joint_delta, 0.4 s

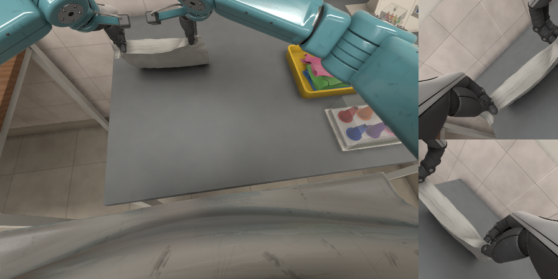R joints 74 15 -70 89 34 -88 64, 570 -30 169, 0 0 -100, 100 2 0, 0, tips 16 52 121, 20 67 124, 4 66 124. L joints 76 36 -72 100 43 -78 58, 571 151 169, 0 0 -100, -100 4 0, 0, tips 11 -62 119, 20 -46 121, 4 -73 124. Torso joints 333. Base. Head -9 66. Camera 118 -9 546, 40 -6 -91, -15 -99 0

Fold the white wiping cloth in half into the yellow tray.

R551520530531560450481500t503522487i500484495m500492497 L557478532502557432481500t507487493i499507497m501506498 B500500500 E500500
